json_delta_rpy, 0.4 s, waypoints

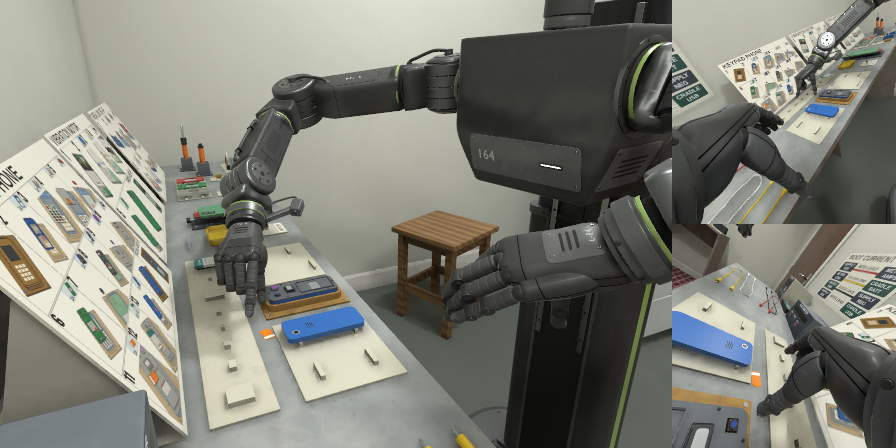R 529 -101 42, 10 31 -94, 49 81 32, 52, tips 13 -5 105, 13 83 106, 5 37 62, -9 34 56, -18 32 50. L 389 200 136, -9 -41 -91, -76 62 -21, 81, tips 13 10 103, 18 -89 104, 3 -90 105, -11 -90 102, -24 -88 86. Base. Camera 704 434 353, -47 -81 -34, -86 51 -3

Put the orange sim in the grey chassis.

{"right": {"position": {"x": -0.4, "y": 0.9, "z": -3.9}, "rotation": {"roll": -0.5, "pitch": 0.2, "yaw": 1.0}, "grip": 0.73, "thumb": {"thumb_x": -0.2, "thumb_y": -2.2, "thumb_z": -1.0}, "index": {"index_x": 0.0, "index_y": 3.9, "index_z": -1.1}, "middle": {"middle_x": 0.0, "middle_y": 0.0, "middle_z": -0.1}, "ring": {"ring_x": 0.0, "ring_y": -0.3, "ring_z": 0.6}, "little": {"little_x": -0.5, "little_y": 0.0, "little_z": 0.3}}, "left": {"position": {"x": 0.1, "y": 0.2, "z": -0.1}}, "base": {"forward": 0.0, "left": -0.1, "turn_left": 0.0}}
